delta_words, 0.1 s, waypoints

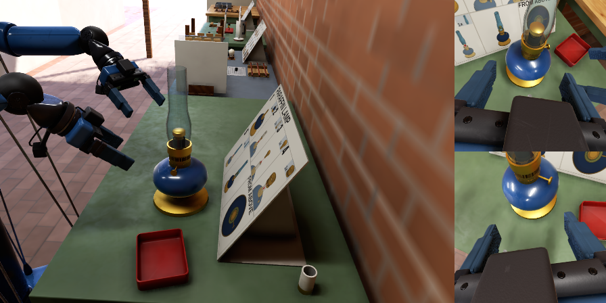R -223 371 620, 62 71 34, 48 0 -88, 94. L -196 314 760, 66 57 -49, -60 0 -80, 94. Base. Camera 1350, 2 50 86, 100 -4 0

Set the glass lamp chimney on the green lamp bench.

R left 1 down 1 near 3 tipleft 1 L right 5 near 5 tipaway 0 B500500500
